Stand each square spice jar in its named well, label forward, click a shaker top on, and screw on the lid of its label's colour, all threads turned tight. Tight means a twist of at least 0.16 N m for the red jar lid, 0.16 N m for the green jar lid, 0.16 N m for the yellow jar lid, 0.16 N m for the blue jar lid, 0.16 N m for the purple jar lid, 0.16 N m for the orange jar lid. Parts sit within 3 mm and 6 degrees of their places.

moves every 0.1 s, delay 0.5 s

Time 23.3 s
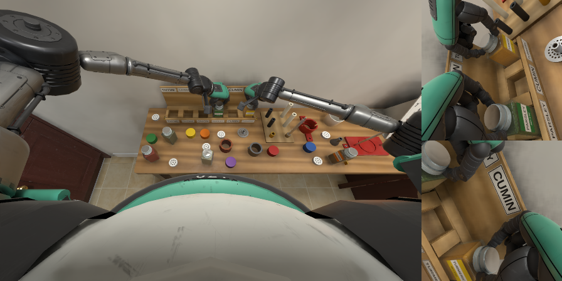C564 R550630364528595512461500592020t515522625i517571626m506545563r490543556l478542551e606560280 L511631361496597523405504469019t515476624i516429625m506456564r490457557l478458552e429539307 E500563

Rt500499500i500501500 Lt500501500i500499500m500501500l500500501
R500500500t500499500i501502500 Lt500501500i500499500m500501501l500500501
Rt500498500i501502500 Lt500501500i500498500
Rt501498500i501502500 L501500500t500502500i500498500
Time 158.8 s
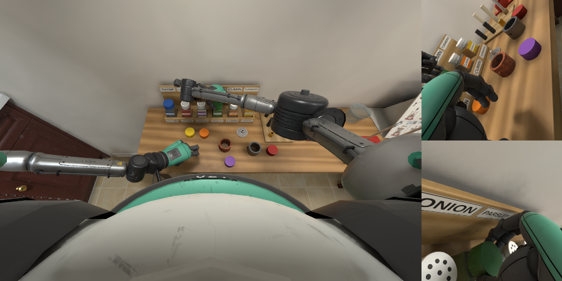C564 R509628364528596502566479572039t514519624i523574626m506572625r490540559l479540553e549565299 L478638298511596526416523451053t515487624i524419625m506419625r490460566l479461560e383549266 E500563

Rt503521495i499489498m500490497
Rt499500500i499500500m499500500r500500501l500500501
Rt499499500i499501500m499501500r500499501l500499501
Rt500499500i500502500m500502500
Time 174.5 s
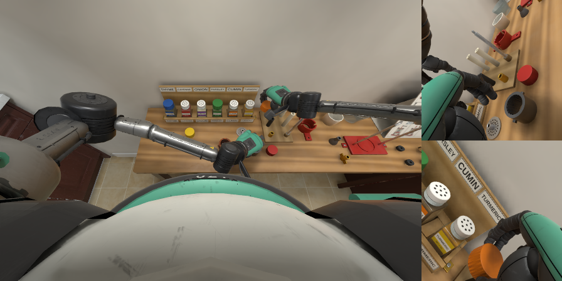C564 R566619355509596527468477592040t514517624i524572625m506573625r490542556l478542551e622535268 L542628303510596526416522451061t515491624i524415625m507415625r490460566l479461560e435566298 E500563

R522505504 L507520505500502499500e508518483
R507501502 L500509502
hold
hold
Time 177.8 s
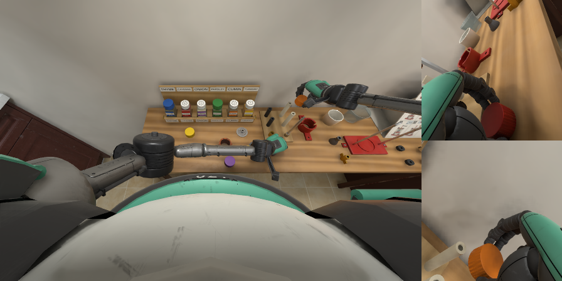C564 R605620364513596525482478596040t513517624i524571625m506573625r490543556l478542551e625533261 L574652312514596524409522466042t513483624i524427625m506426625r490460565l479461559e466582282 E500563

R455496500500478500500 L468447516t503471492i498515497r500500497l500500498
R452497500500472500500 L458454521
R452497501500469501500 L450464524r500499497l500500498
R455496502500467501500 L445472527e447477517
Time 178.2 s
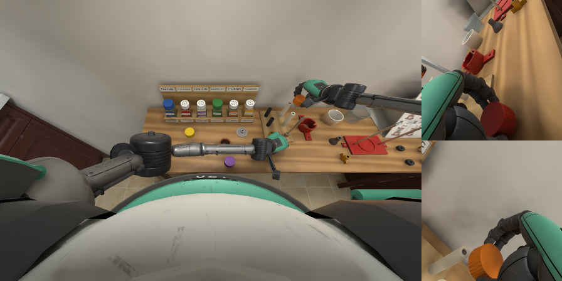C564 R599620364512596525479478595040t513517624i524571625m506573625r490543556l478542551e625533262 L572645312515596524409522466040t514482624i524427625m506427625r490460561l479460555e461582283 E500563

R457496502500466501500e476475539 L442478528
R458497501500465500500e476488534 L441483529499498501500t502471492r500499499l500499499
R457499498499465500500e476498531 L442487528498489504500
R456498500500465500500e475506529 L444490528495475508500e479491498
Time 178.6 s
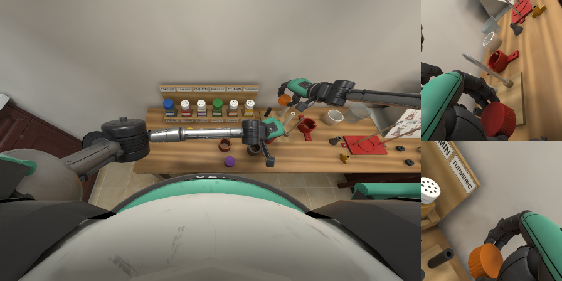C564 R582619364504596528450478584040t513517624i524571625m506573625r490543556l478542551e623531267 L560628319515596525409523466040t514482624i525427625m506427625r490460559l479460553e449578290 E500563

R455499501500466501500e475514527 L448494526491463512500r499499499l500499499e493499498
R454500501500467501500e473520526 L453496526488458514500e508500504
R454500501500470501500e471522524 L458497525485456513500e517499508
R455502502500474501500e469523522 L460498524484455511500e520497509
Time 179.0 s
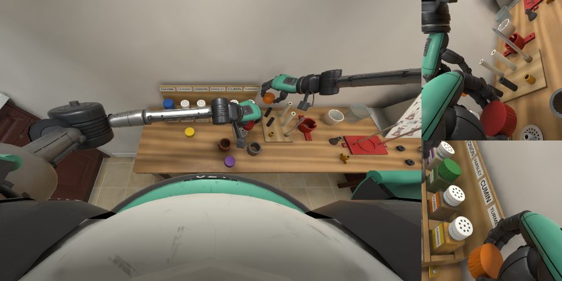C564 R562617364489596526414478546040t513517624i524571625m506573625r490543556l478542551e612522284 L534619331512596525410521461039t513481624i525427625m506428625r490458557l479459552e424567294 E500563

R462504502500480501500e471521518 L459500523486454507500e517498506
R471506501500486500500e475516514 L457501522491453504500e511499504
R483506500500492500500 L455502521498452502500e503498502
L455502520507453502500
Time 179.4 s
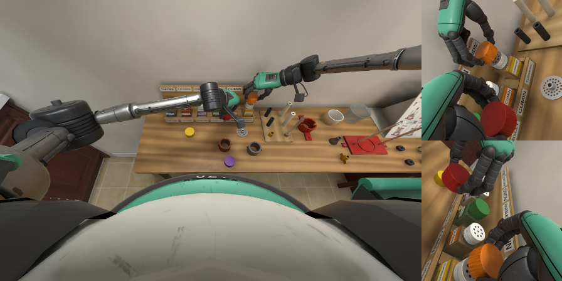C564 R542617365478596518403478503040t513517624i524571625m506573625r490543556l478542551e601528295 L513617342486599508442498419039t513481624i525427625m506428625r490458556l478458551e424566294 E500563

R499500500 L455502520516455505500
L456504519521458509500
L459504518522464512500e509503501
Rt502529493m500485495 L463504516518472513500
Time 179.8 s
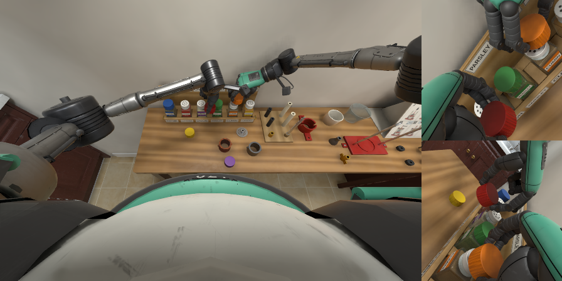C564 R530619365475596513404477482040t513517624i524571625m506573625r490543556l478542551e592534300 L498618349482597484494483402039t513481624i525427625m506428625r490458556l478458551e428566295 E500563

L473503512512482510500
L487501506506492505500
hold
hold
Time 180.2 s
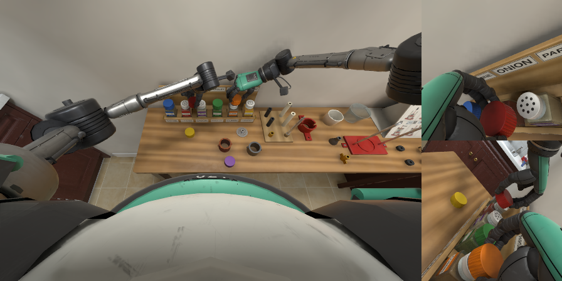C564 R529620365475596512405477481040t513517624i524571625m506573625r490543556l478542551e590536301 L478620358481598497557509418039t513481624i525427625m506428625r490458556l478458551e429568295 E500563

Rt501522496i499492499m500489497
Rt501521496m500490497
R500500499501500500500 L501501500
R501502497505500504500 L503503500
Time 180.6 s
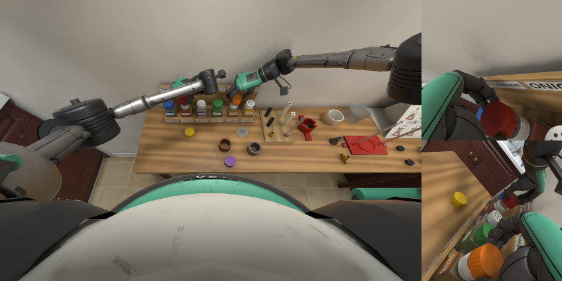C564 R530620365475596512405477481040t513517624i524571625m507573625r490543556l478542551e590535301 L471620362472596504568522430039t513481624i525427625m506428625r490458556l478458551e431568295 E500563

R501504495508500507500 L505505500499500500500i497516496m500512496r500499500
R501506496506500506500t503523495i499491498m499489496 L505505500
R498505499 L504505499499500500500
R497505502501500500500 L500505500
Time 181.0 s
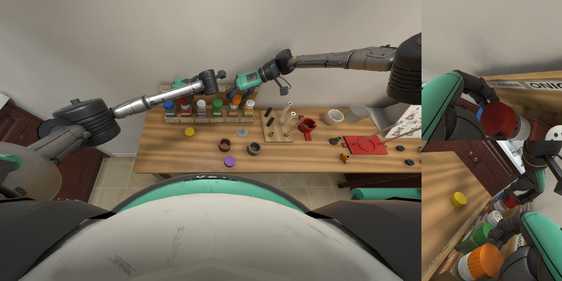C564 R530620365475596513405477481041t513517624i524572625m507573625r490543556l478542551e590535301 L471620362472596504568523430039t513481624i525427625m506428625r490458556l478458551e431568295 E500563

R495505503500500499500 L497505500
R496504502498500496500 L496505500
R497503501495500493500 L496505500
R498502502495500492500 L496504500500500496500
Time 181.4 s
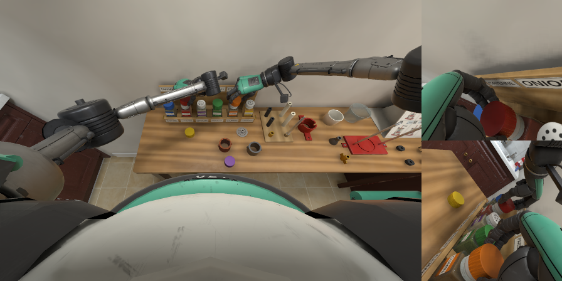C564 R529621364468593520406472479041t513517624i524572625m507574625r490543556l478542551e594538299 L472622362472596503568522430039t513481624i524427625m506427625r490457556l478458551e433568296 E500563

R498503501495500493500 L496503500500500492500
R499502500497500495500 L496503500500500490500
L497503500500500491500
L499502500500501494500
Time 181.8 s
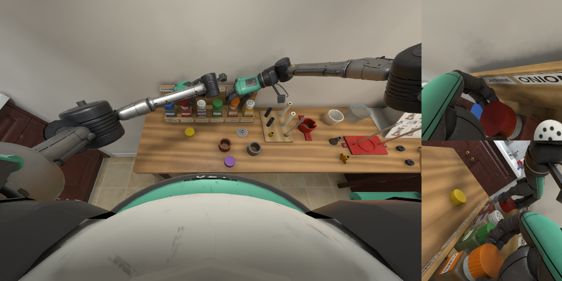C564 R528624365473595517405476480041t513517624i524571625m506573625r490543556l478542551e591538301 L472625362472596502568522430039t513481624i524427625m506427625r490457556l478458551e433569295 E500563

hold
hold
hold
R500503500 L500503500
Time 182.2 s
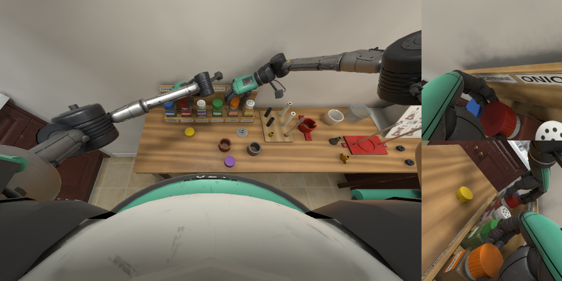C564 R528624365480597513404482481041t513517624i524572625m506573625r490543556l478542551e588537302 L471626362484599502570513430039t513481624i524427625m506427625r490457556l478458551e428570293 E500563

R500506500 L500506500
R500507500 L500507499
R500504500500503500500 L501505499500502501500
R501504499500516500500t502526494i498489497m500488496 L502503499500515504500e488496499
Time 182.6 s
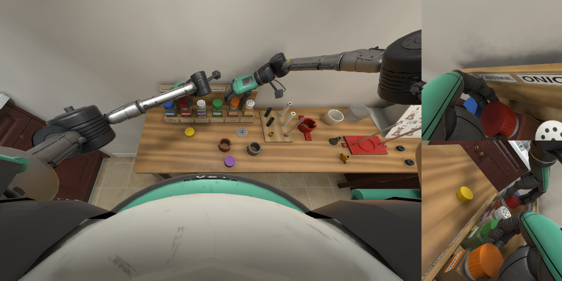C564 R528624365479597513404482481041t513517624i524571625m506573625r490543556l478542551e588537303 L471626362486599502570512429039t513481624i524427625m506427625r490457556l478458551e427571292 E500563

R501504499500531501500t502529493i498488497m500486496 L502503498500530507500
R500503499500545501500t503530493i498487497 L501503498502543508500
R499503499501553501500 L500503498503551508500e451483486
R499503500501557500500 L498503499502556505500
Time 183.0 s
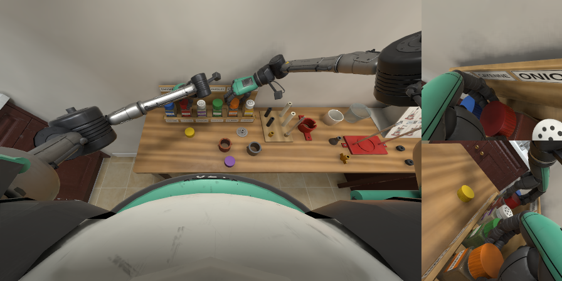C563 R528626365480597513403482482041t513517624i524572625m506573625r490543556l478542551e587538303 L471628362485599503569512429039t513481624i524426625m506427625r490457556l478458551e427571292 E500563

R499503500500557500500e503499498 L497503499501558502500
R499503501500557500500t506529492m499484495e497520500 L496503500500558500500t506473494m500514496e455467483
R500503500499555499500 L497503499500556500500e468463492
R501502500499544499500 L498502500500544500500
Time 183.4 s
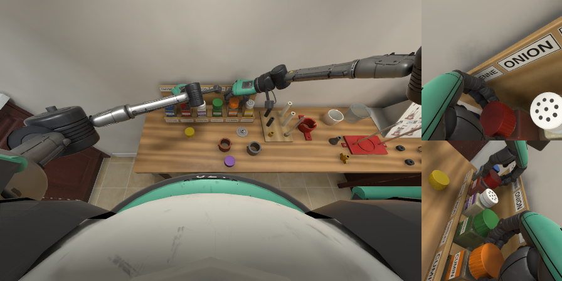C563 R528626365488597523408480535040t512518624i524572625m507574625r490543556l478542551e598532298 L471628362480597515522519404039t511481624i524427625m506426625r490457556l478458551e414567290 E500563

R501503500500530499500 L499502500500531499500t507473493
R501502501500523499500 L500502500500523499500
R502502501500522499500 L501502500500522499500
R502502501500522499500 L502502501500522499500
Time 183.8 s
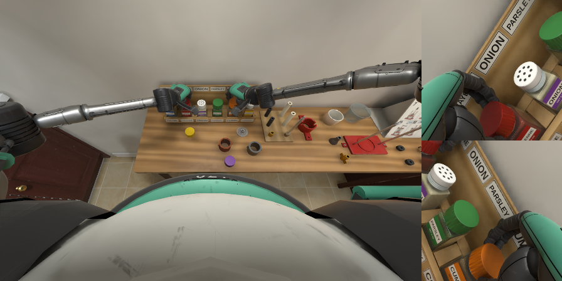C563 R528626365505596526452480585040t512518624i524572625m506574625r490543556l478542551e598533297 L471628362493597525456519412039t510480624i524427625m506426626r490457556l478458551e399558285 E500563

R501502502500523499500 L501502503501523499500e537445535
R501502503499527500500 L499501505501526500500e540460530
R501502503499531500500 L499500504500530500500t508472493e532483520
R501502502500532499500 L500500502499533500500e523503513
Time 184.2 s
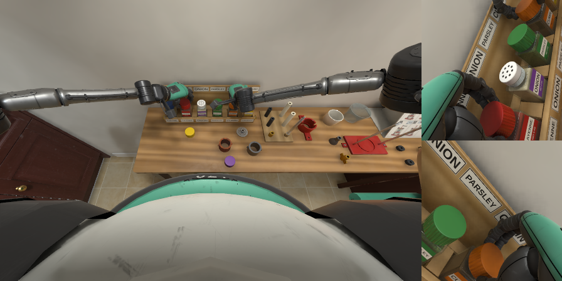C563 R528626365516597521495480598040t514518624i524572625m506574625r490543556l478542551e590541301 L471628361505597525421519442039t511481624i524427625m506427626r490457556l478458551e396541289 E500563

R502501502500534499500 L500499500499535500500e520514511
R503501503500535499500e463511505 L501500500499536500500e520523511
R503501502500525499500 L502500500499525499500
L502500500499511499500
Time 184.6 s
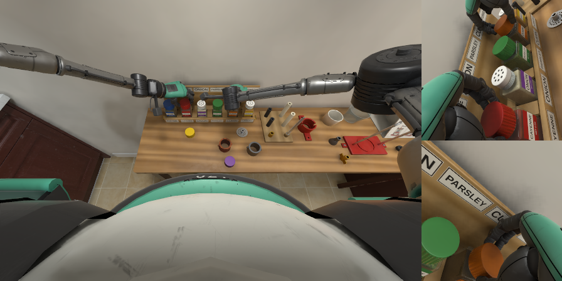C563 R528627365521597515525480595040t514518624i524572625m506574625r490543556l478542551e583544303 L471629362512596524407520468039t512482624i524427625m507427626r490457556l478458551e407526299 E500563

L502500499
hold
Rt502524495i499489498m500488497 Lt503477495i498513497m500510496
Rt501509499i499496499m500495499 Lt501491499i499505499m500504499
